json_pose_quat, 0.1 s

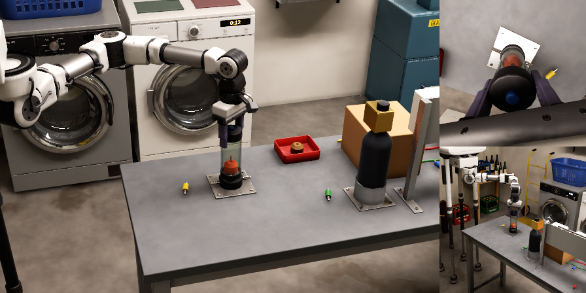R 785 34 157, 0 0 -100, -80 -60 0, 58. Base. Camera 388 -1380 1029, 21 83 -52, 97 -25 0
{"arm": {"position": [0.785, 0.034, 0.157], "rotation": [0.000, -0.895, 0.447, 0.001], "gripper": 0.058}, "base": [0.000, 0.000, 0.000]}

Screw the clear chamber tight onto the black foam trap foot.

{"arm": {"position": [0.786, 0.033, 0.157], "rotation": [0.000, -0.755, 0.655, 0.001], "gripper": 0.048}}
